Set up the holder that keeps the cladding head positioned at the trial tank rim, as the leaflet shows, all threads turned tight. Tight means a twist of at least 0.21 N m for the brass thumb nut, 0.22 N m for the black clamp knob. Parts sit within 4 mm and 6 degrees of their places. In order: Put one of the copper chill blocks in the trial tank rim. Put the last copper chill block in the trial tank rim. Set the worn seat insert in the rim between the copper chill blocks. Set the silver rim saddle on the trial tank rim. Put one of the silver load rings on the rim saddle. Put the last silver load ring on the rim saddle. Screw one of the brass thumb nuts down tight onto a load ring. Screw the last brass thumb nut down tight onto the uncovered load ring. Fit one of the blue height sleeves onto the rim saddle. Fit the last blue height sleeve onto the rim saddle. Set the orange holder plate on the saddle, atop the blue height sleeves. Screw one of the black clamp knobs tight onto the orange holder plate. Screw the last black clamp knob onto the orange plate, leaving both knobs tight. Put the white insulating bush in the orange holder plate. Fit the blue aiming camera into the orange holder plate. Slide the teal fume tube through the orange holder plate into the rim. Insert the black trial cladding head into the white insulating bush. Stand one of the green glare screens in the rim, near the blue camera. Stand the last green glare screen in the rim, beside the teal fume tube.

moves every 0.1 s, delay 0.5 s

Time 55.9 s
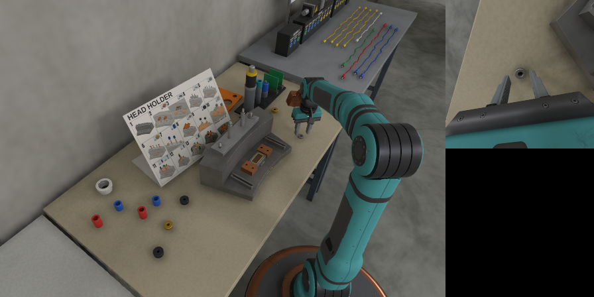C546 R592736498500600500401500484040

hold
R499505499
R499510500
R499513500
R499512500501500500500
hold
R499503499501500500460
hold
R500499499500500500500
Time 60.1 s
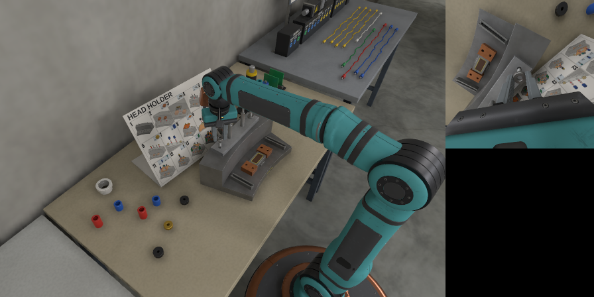C546 R502697450500600501403500476025

R501499500
R502499500
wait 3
R501503500499500500500
R502507500
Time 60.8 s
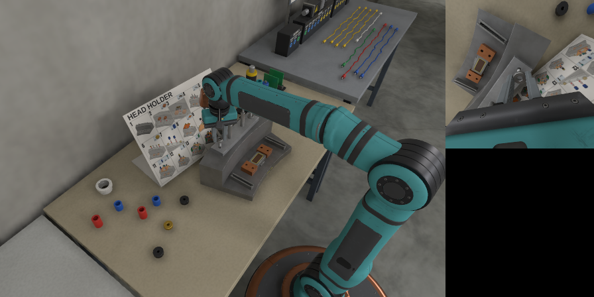C546 R502698450500600501403500476025

R502510500
R502511499
R501513499
R501515499
R501515500
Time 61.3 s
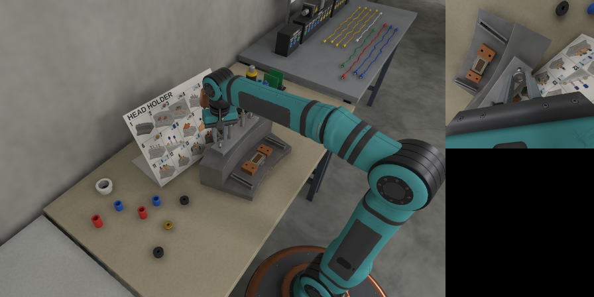C546 R503698450500600500403500476025

R501512500
R501507500
hold
hold
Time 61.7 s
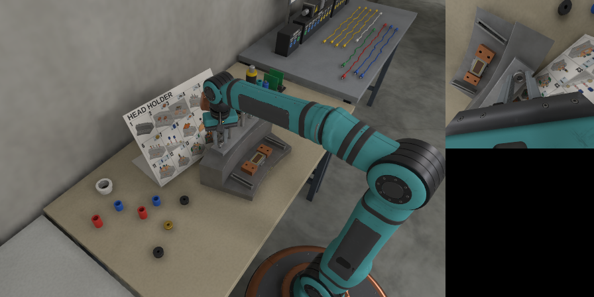C546 R503702450500600500403500476025

R501501499500500500512
hold
hold
hold
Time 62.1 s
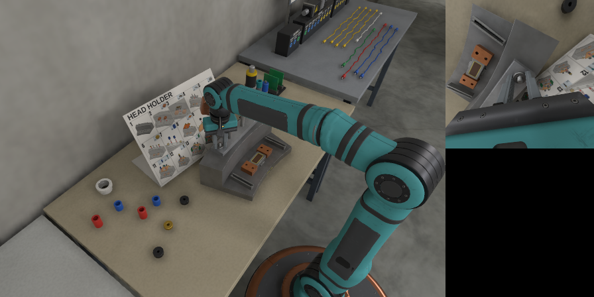C546 R503707450500600499403500476025

R501498499
R501493499
R501485499500499500500
R499470497500498500500
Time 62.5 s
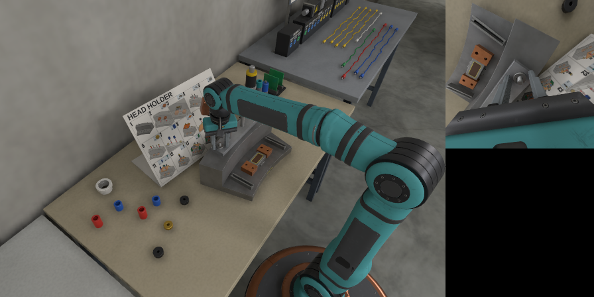C546 R503707450500600499403500476037

R497459493500496500500
R491456486500491500500
R486461477500485500503
R478476466500477500500
R471493456500471500504
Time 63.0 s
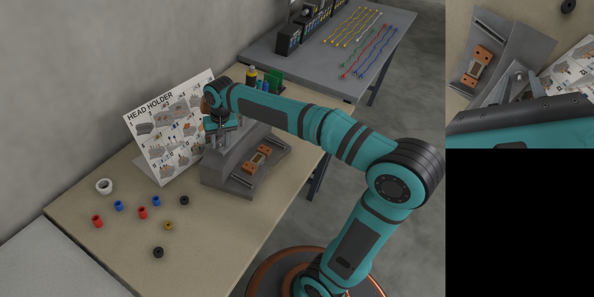C546 R503705450500600499403500476037

R465511449500465500500
R463524445499463500505
R462533444499462501500
R462538444499462501500
